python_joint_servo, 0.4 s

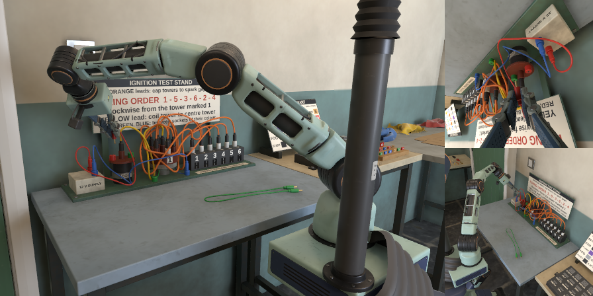R joints -58 47 -21 51 -34 82 81, 602 332 194, 55 -51 -67, 59 80 -12, 11. Torso joints 163. Base. Camera -398 655 387, 79 -57 -23, -58 -81 2
arm.servo_j([-1.006, 0.815, -0.359, 0.889, -0.588, 1.434, 1.420])
arm.gripper.move(0.011)
torso.move(0.163)
base.move(0.000, 0.000, 0.000)

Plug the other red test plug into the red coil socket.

arm.servo_j([-1.008, 0.918, -0.425, 0.879, -0.654, 1.315, 1.610])
arm.gripper.move(0.000)
